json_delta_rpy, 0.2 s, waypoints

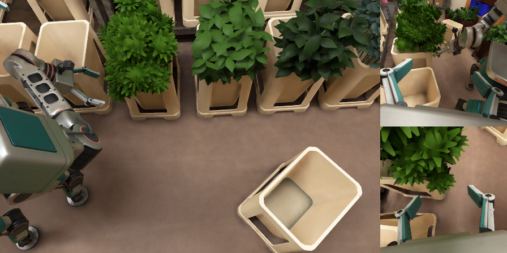R 491 -35 380, 54 -28 -80, -45 -89 1, 119. L 359 261 582, 38 -82 -42, -91 -42 0, 144. Camera 399 -673 1237, 25 31 -92, 73 -68 -3

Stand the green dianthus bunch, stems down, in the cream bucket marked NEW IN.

{"right": {"position": {"x": 5.4, "y": 2.9, "z": -6.0}, "rotation": {"roll": 0.1, "pitch": -1.8, "yaw": -1.2}}, "left": {"position": {"x": 0.0, "y": 0.0, "z": 0.1}}}
